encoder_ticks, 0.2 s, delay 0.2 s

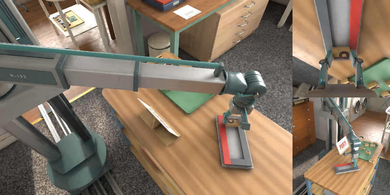R joints -50 80 200 246 0 -80 94, 622 687 48, 0 0 -100, -69 -72 0, 49. Torso joints 697. Camera 764 205 761, -53 31 -79, 60 80 -9
1477,2962,200,246,2049,1132,3115,49,697

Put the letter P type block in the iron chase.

1474,2954,201,247,2049,1141,3117,38,697
